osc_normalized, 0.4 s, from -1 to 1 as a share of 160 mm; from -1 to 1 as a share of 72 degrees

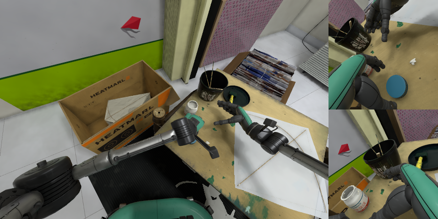R 556 -301 77, 38 82 -44, 91 -42 0, 96, tips 15 -12 123, 21 106 124, 4 106 126, -12 107 121, -28 104 102. L 478 -167 48, 1 1 -100, -71 71 0, 80, tips 15 0 124, 23 -94 126, 6 -94 125, -10 -40 67, -21 -39 60. Camera 286 -8 582, 51 -8 -86, -8 -100 4

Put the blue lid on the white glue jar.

[0.003, 0.000, 0.000, 0.000, 0.000, 0.000, -1.00, 0.000, 0.000, 0.000, 0.000, 0.000, 0.000, 0.000, 0.000, 0.000, 0.000, 0.000, 0.000, 0.000, 0.000, 0.000, -0.076, -0.019, -0.109, 0.000, 0.000, 0.000, -0.45, 0.001, -0.041, -0.001, -0.001, 0.014, 0.001, -0.005, 0.034, 0.000, 0.000, 0.000, 0.000, 0.000, 0.000, 0.000]
